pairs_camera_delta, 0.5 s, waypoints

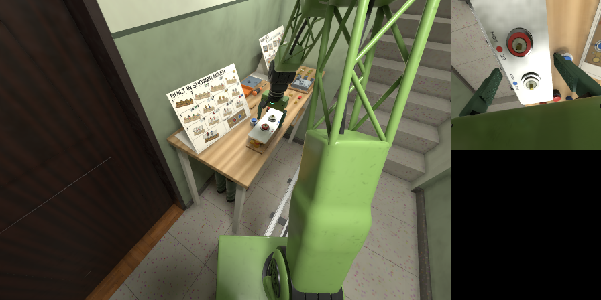R 218 -145 840, 0 66 75, -82 -43 37, 104. Camera 641, 0 -66 -76

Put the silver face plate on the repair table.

position x=+0 y=+9 z=+11 rotation rx=+0.1 ry=+0.0 rz=+0.0
